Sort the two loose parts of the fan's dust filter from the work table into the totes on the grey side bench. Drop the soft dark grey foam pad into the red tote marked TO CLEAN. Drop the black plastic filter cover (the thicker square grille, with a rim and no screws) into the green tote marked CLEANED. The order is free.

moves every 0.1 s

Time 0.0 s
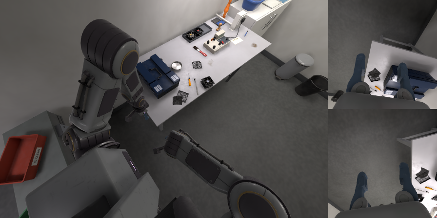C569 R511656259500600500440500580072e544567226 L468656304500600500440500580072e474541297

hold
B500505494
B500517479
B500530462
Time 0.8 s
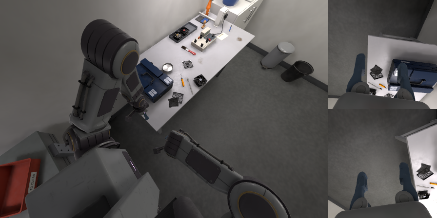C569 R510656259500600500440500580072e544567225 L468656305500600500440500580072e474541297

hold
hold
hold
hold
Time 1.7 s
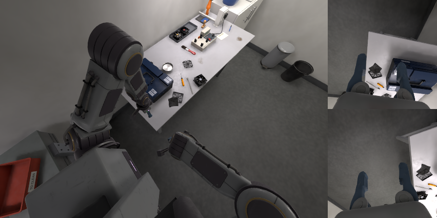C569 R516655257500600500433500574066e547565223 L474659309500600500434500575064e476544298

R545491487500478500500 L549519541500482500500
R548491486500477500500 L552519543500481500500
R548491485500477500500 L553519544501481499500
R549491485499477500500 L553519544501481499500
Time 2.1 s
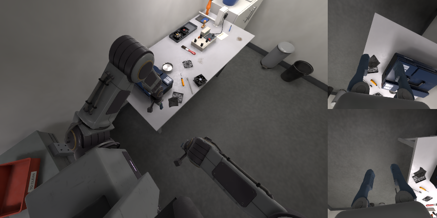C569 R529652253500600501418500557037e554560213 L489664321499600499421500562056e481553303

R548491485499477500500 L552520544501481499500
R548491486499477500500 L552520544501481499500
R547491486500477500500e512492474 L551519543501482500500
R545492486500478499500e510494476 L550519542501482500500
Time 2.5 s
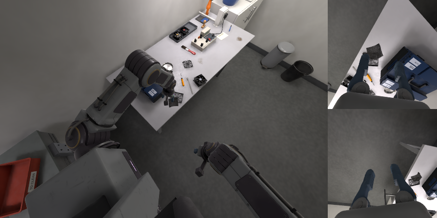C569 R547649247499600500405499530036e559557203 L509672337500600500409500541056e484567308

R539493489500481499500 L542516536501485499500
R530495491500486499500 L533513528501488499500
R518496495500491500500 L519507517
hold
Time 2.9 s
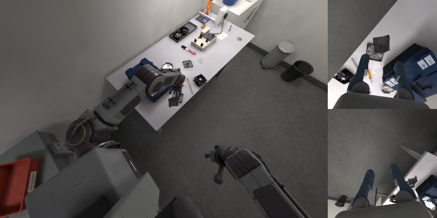C569 R559646244500600500401500512036e561555198 L521676348499600500404500527056e486583310

L502501503500499499500
hold
hold
hold
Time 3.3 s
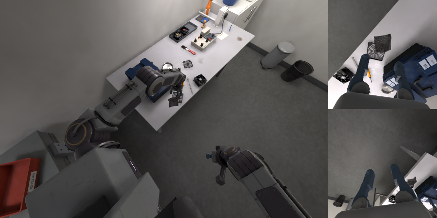C569 R559646244500600500401500511036e561555197 L521676348500600500403500526056e486584310

R500502500 L500502500
R500506500e500506501 L500506500e501506499
R500513500e500513500 L500513500e501513499
R500521500e500521500 L500521500e501521499
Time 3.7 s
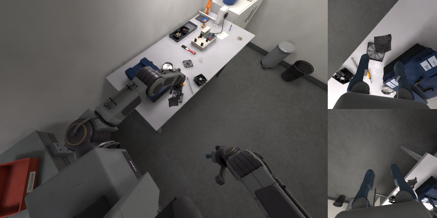C569 R559647244500600500401500511036e561554198 L521677348500600500403500526056e486584310

R500527500e500527501 L500528500e500527500
R500533500e501531502 L500533500e500533500
R500532500e501530502 L500532500e500532500
R500530500e501528501 L501529500e500529500
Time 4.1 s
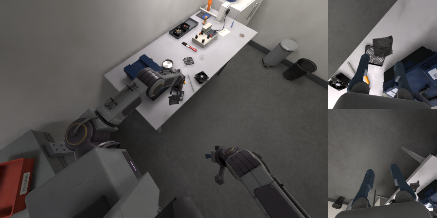C569 R559648244500600500401500511036e561555198 L521678348500600500403500526056e486585310

R500525500e500525500 L501525500e500525500
R500525500e500525500 L500525500e500525500
R500524500e500525499 L500524500e500524500
R500525500e500526499 L500525500e500524500
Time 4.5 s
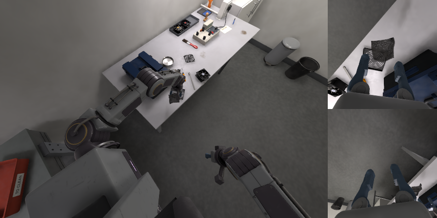C569 R559648244500600500401500511036e562555198 L521678348500600500403500526056e486585310

R500526500e500527500 L500527500e500526500
R500526500e500526500 L500527500e500526500
R500526500e500526500 L500526500e500526500
R500526500e500526500 L500526500e500526500
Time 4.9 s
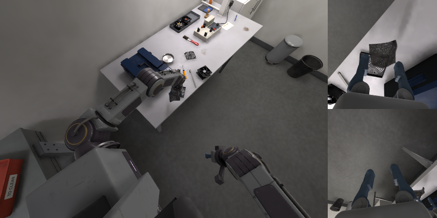C569 R559648244500600500401500511036e562555198 L521679348500600500403500526056e486585310

R500526500e500526500 L500526500e500526500
R500524500e499525500 L500524500e500524500
R500520500e499523498 L500520500e500520500
R500513500e499516498 L500513500e500513500
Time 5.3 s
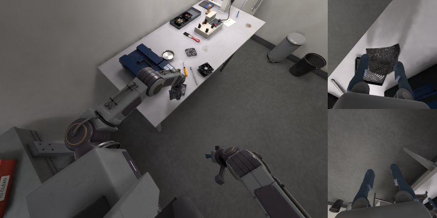C569 R559647244500600500401500511036e561555198 L521678348500600500403500526056e486584310

Le499506501
hold
hold
hold
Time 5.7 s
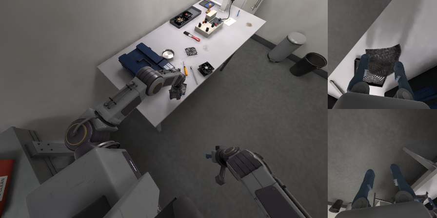C569 R559647244500600500401500511036e561555197 L521677348500600500403500526056e486585310

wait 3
L500502500
L499505499
L499507499
L499507499
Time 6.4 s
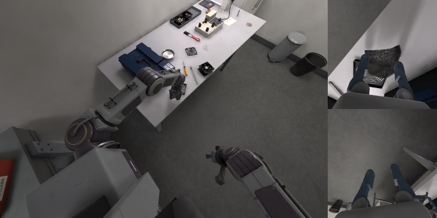C569 R559647244500600500401500511036e561555198 L521678348500600500403500526056e486586310

L499507500
L499507500501500501500
L499507500
L499507500
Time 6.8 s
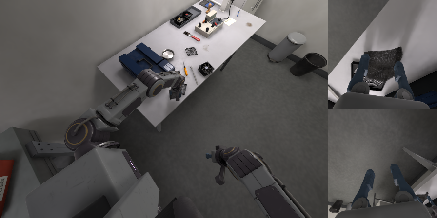C569 R559647244500600500401500511036e561555198 L521681348500600500403500526056e486588310

L500507500
L500508500
L500508499
L500508499
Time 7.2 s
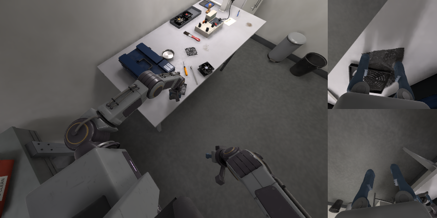C569 R559647244500600500401500511036e561555197 L521683348500600501403499526056e486590310

L499500499
hold
hold
hold
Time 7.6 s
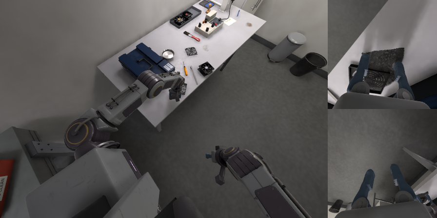C569 R559647244500600500401500511036e561555198 L521682348500600501403500526056e486589310

hold
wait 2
R508500498500496500500 L500501500500500500490
R517500495500492500500 L500502500500500500490
R525500493500488500500 L500502499500500500490
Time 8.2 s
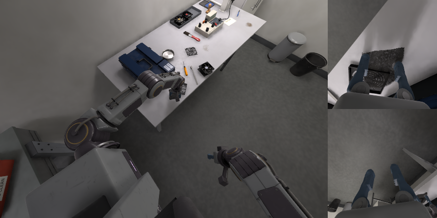C569 R562647243500600500400500505036e562555197 L521683348500600501403499526054e486589310

R528500492500487500500 L500502499
R529499492500486500500 L499502499500500500490
R529499491500486500500 L499503499500500500490
R529500491500486499500 L499503499499500500490
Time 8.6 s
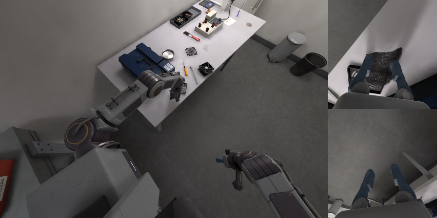C569 R572647240499600500401499489036e562555194 L521682348500600501403500526037e486589310

R529500492500486499500 L499503499499500500490
R530500492500486499500 L499503499500500500490
R529500491500486500500 L499503499500500500490
R530500491500486500500 L499503499500500500490
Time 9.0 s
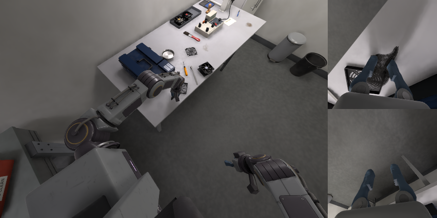C569 R582647237499600500404500473036e563555193 L521683348500600501403500526020e486589310

R529500491500486500500 L499500499500500500490
R529499492500486500500 L499488498500500500492
R529499491500486499500 L498473496500500500494
R530499492500486499500 L497455494
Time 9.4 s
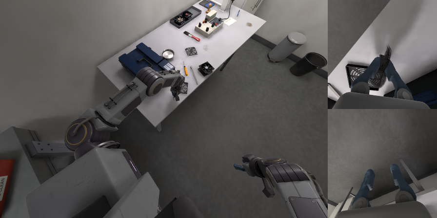C569 R592646235499600500410499457036e564556194 L520678347500600501403500526004e486585310

R530500492500486499500 L494443490500500500495
R530500493500485500500 L490436485
R529500492500486500500 L488435481
R527500493500487499500 L487441479499500501500
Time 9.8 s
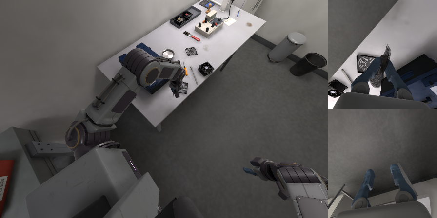C569 R601646232499600500417499444036e564559195 L518660343501600501403501526003e483564307

R523500493500489499500 L487451480
R515500495 L490469486
R507500498 L495484492
hold
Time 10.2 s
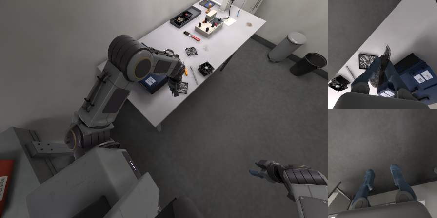C569 R607646230500600500423500437036e565561196 L514647338500600500403500526002e479552303

hold
L500500500
hold
R500500500500499500500 B500502503
B500508512
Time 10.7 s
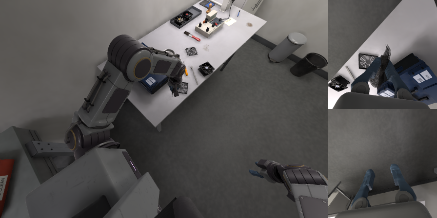C569 R607646230500600500423500436036e565561196 L515647338500600500403500526002e480551303

B498517525
B497527539
B497535551
B498543561
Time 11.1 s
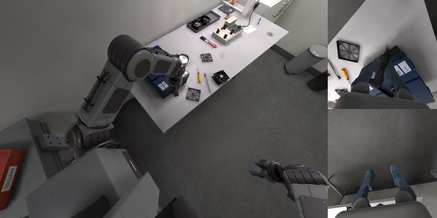C569 R607646230500600500423500436036e565561193 L514647338500600500403500526002e483551301

B499549569
B501555575
B504557578
B508558578
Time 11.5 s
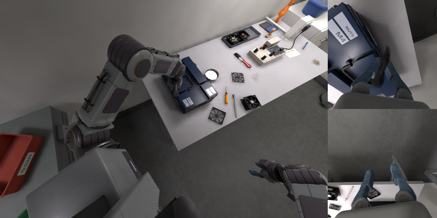C569 R607646231500600500423500436036e565561191 L514647338500600500403500526002e483551300

B511556576
B514553572
B515547566
B513540557
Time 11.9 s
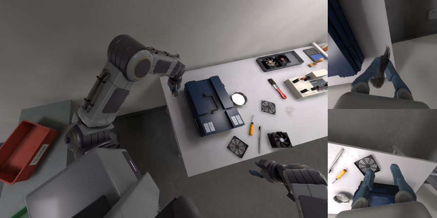C569 R607647231500600500423500436036e565561192 L514646338500600500403500526002e482551300

B511532546
B508524533
B505514520
hold
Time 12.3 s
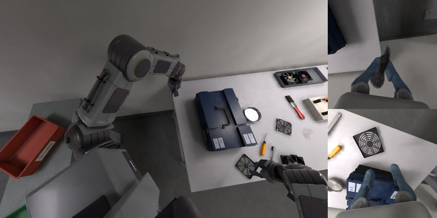C568 R607647231500600500423500436036e565561196 L514646338500600500403500526002e480552302

hold
hold
hold
hold
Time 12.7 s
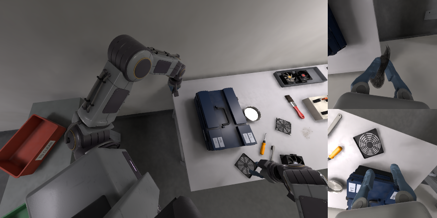C569 R607646231500600500423500436036e565561196 L514647338500600500403500526002e480551303

hold
hold
R502512496
R505525492500499500500
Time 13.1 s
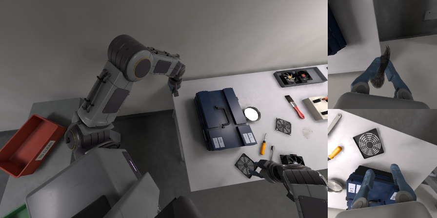C569 R607648230500600500423500436036e565561196 L514647338500600500403500526002e479551303

R508541487500498500500
R511550484500497500500
R512556482500497500500
R512556481
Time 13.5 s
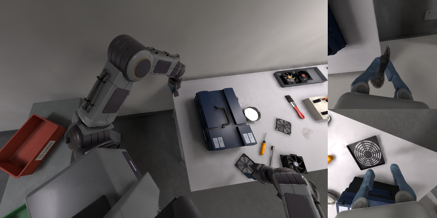C569 R610665225499600499425499433036e568571197 L514647338500600500403500526002e479551303

R510548483501498499500
R508537487
R505523492
hold
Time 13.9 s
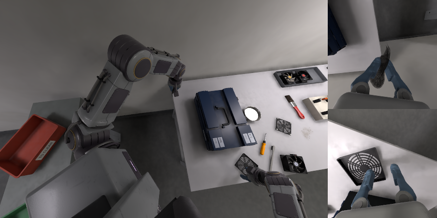C569 R613676221500600500426500432036e570582196 L514647338500600500403500526002e479551303

hold
hold
hold
R500505501
R500511501
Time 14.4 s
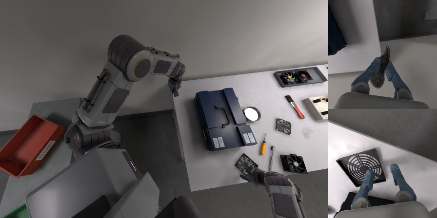C569 R613677221500600500426500432036e570583196 L514647338500600500403500526002e479551303

R500515501
R500515501
R500510501
hold
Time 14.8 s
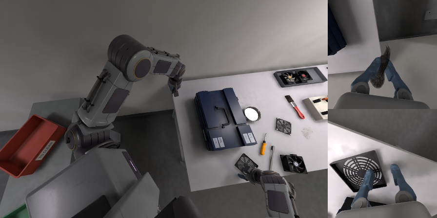C569 R613682221500600500426500432036e570588197 L514647338500600500403500526002e479551303

hold
hold
R500500500499500500464
hold
hold
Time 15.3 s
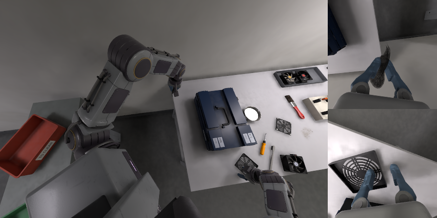C569 R613682221500600500426500432031e570588198 L514647338500600500403500526002e479551303

hold
hold
hold
hold
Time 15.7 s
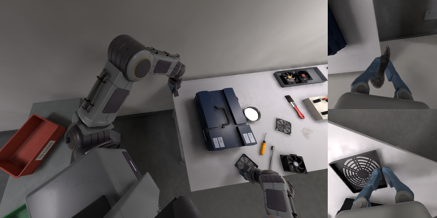C569 R613682221500600499426500432001e569588198 L514647338500600500403500526002e479551303

hold
hold
hold
R500498500
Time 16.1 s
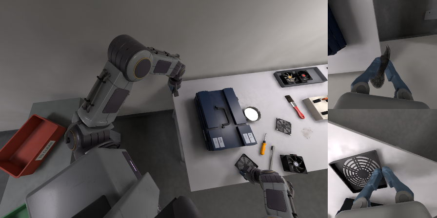C569 R613682221500600499426500432000e569588198 L514647338500600500403500526002e479551303

R500488500
R500474500
R498457500
R495445499e499452487
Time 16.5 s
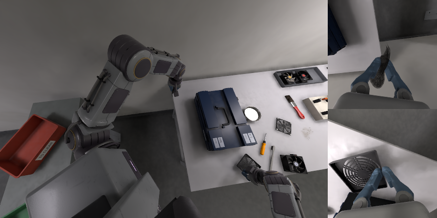C569 R613675221501600500426500432000e570581196 L514647338500600500403500526002e479551303

R486441497
R476442494500500501500
R462450491
R451460489
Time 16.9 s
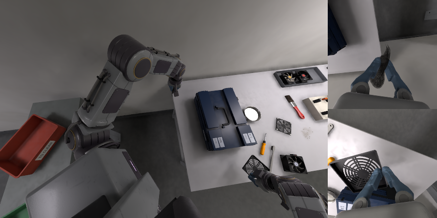C569 R606656219501600500426501433000e568563189 L515646338500600500403500526002e479551303

R442473487
R438482486
R436488485
R436491485
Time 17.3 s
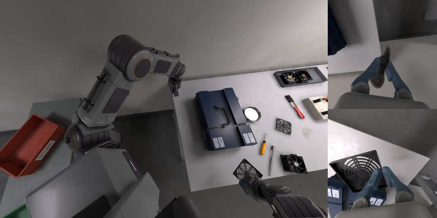C569 R587648215501600500426501433000e563550180 L514646338500600500403500526002e479551303

R441493486e491484480
R450495488
R468497492
R484498496
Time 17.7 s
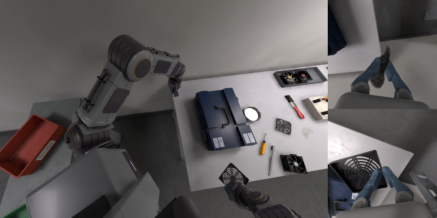C569 R570647211501600500426500433000e560545175 L514647338500600500403500526002e480552303

hold
hold
R499500500
hold
B499500500
